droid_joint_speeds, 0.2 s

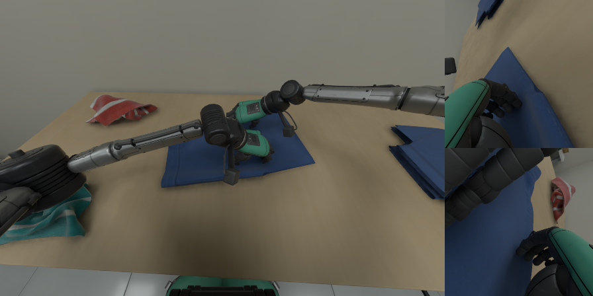R joints -67 141 65 86 134 -31 -86, 631 -71 819, 46 10 -88, -12 99 6, 69, tips 14 4 124, 21 89 125, 4 89 125, -13 90 122, -27 90 109. L joints 78 27 -75 111 59 -61 -6, 466 -89 818, 26 1 -97, -13 99 -3, 69, tips 15 -5 124, 21 -89 125, 3 -89 125, -13 -90 121, -27 -88 109. Torso joints 159. Base. Head 0 35. Camera 189 0 1196, 66 0 -75, 0 -100 0

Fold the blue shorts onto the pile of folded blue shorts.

[-0.01, 0.02, -0.03, -0.02, 0.05, 0.02, -0.05, 0.27, 0.000, 0.000, 0.000, 0.000, 0.000, 0.000, 0.000, 0.000, 0.000, 0.000, 0.000, 0.000, 0.000, 0.000, 0.000, -0.01, 0.00, -0.01, -0.02, 0.00, 0.01, -0.01, 0.27, 0.000, 0.000, 0.000, 0.000, 0.000, 0.000, 0.000, 0.000, 0.000, 0.000, 0.000, 0.000, 0.000, 0.000, 0.000, 0.000, 0.000, 0.000, 0.00, 0.00, 0.00]
